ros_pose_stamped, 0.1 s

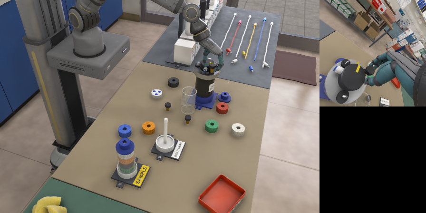R 628 -30 196, -2 1 -100, 97 -25 -2, 32, tips 8 17 105, 18 62 106, 3 61 106. Base. Camera 778 -1001 830, -26 70 -66, 93 36 1
pose: {position: {x: 0.6276, y: -0.0304, z: 0.1962}, orientation: {x: -0.792, y: -0.610, z: 0.006, w: 0.009}}
gripper: {position: 0.0320}
thumb: {thumb_x: 0.0076, thumb_y: 0.0167, thumb_z: 0.1046}
index: {index_x: 0.0180, index_y: 0.0616, index_z: 0.1059}
middle: {middle_x: 0.0033, middle_y: 0.0611, middle_z: 0.1056}
base: {forward: 0.0000, left: 0.0000, turn_left: 0.000}

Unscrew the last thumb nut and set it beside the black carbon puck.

pose: {position: {x: 0.6300, y: -0.0287, z: 0.2007}, orientation: {x: -0.941, y: -0.340, z: 0.000, w: 0.001}}
gripper: {position: 0.0317}
thumb: {thumb_x: 0.0137, thumb_y: 0.0177, thumb_z: 0.1046}
index: {index_x: 0.0187, index_y: 0.0618, index_z: 0.1059}
middle: {middle_x: 0.0033, middle_y: 0.0604, middle_z: 0.1056}
